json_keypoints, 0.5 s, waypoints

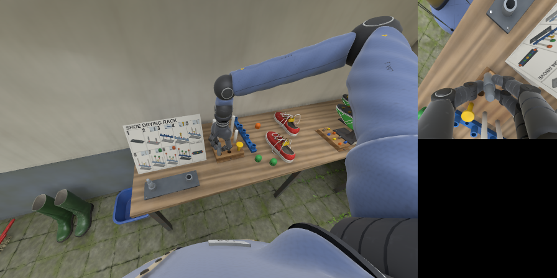R 612 -162 152, 2 0 -100, 76 65 1, 10, tips 0 -17 175, 15 17 177, -15 15 177. Base. Head -10 47. Camera 135 -19 764, 66 -11 -74, -17 -99 0
{"arm": {"points": [610.0, -162.2, 271.9, 600.3, -171.9, 151.8, 623.5, -152.1, 152.2], "thumb": [0.0, -17.2, 174.6], "index": [15.2, 17.1, 177.5], "middle": [-15.2, 14.5, 176.7]}, "base": [0.0, 0.0, 0.000], "head": [-0.169, 0.827]}

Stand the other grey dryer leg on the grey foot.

{"arm": {"points": [555.4, -57.3, 273.6, 549.9, -62.4, 153.4, 563.8, -48.1, 153.8], "thumb": [0.0, 18.8, 153.6], "index": [15.2, -15.9, 160.5], "middle": [-15.2, -14.5, 161.7]}, "base": [0.0, -0.1, 0.000]}
